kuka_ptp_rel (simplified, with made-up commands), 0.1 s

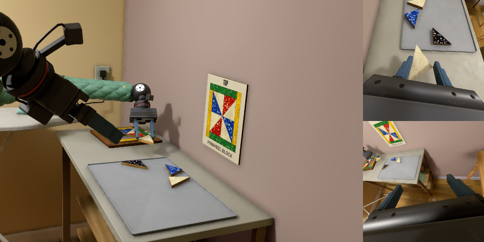R joints -6 75 65 124 -76 93 17, 466 -568 372, 74 32 -60, 31 -94 -12, 110. L joints 97 48 -96 79 -42 77 -77, 884 259 80, -14 -69 -71, -98 20 0, 51. Torso joints 473. Base. Camera 311 -1188 540, 44 87 -24, 90 -44 7

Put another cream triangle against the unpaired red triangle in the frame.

L: PTP_REL {A1 0.24, A2 1.50, A3 -0.18, A4 1.11, A5 -0.85, A6 -2.29, A7 2.76}
L: GRIP(41.7)
